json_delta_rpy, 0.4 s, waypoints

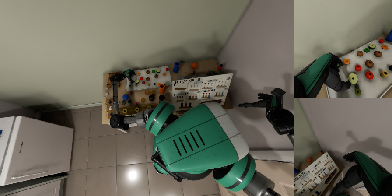R 328 -108 439, 16 52 -84, 87 -47 -13, 96, tips 15 -12 123, 21 106 124, 4 106 125, -13 107 122, -28 104 102. L 252 635 45, 24 -39 -89, -85 -52 0, 36, tips 15 -11 124, 15 -82 125, 6 -43 74, -10 -40 66, -21 -39 60. Base. Camera -104 110 1070, 24 28 -93, 59 -80 -9

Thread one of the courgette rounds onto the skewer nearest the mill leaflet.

{"right": {"position": {"x": 0.3, "y": -0.1, "z": -0.1}, "thumb": {"thumb_x": -0.1, "thumb_y": 0.0, "thumb_z": 0.0}}, "left": {"position": {"x": -4.4, "y": -26.8, "z": 1.1}, "rotation": {"roll": 0.1, "pitch": 0.0, "yaw": -26.9}, "thumb": {"thumb_x": 0.0, "thumb_y": -0.1, "thumb_z": 0.0}, "index": {"index_x": 0.0, "index_y": -0.1, "index_z": 0.0}, "middle": {"middle_x": 0.0, "middle_y": 0.0, "middle_z": 0.1}, "ring": {"ring_x": 0.0, "ring_y": -0.1, "ring_z": -0.1}, "little": {"little_x": 0.3, "little_y": 0.1, "little_z": 0.1}}, "base": {"forward": 0.1, "left": -0.1, "turn_left": 0.0}}
